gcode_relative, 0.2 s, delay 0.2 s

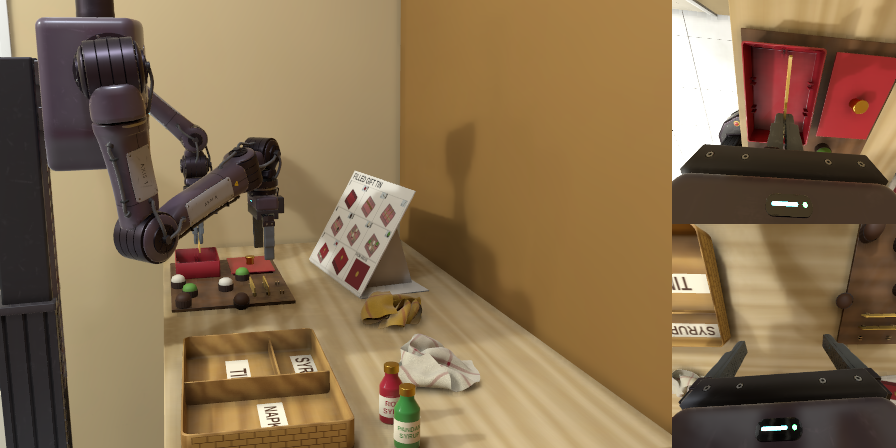R 371 52 184, 0 0 -100, 0 100 0, 110. L 285 562 102, 0 -1 -100, 100 -8 0, 2. Base. Camera 58 -1581 573, 28 94 -20, 96 -28 -1

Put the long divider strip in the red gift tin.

T2 G91 G1 X0.1 Y-0.6 Z-3.6 A0.0 B0.0 C0.0 S3.0
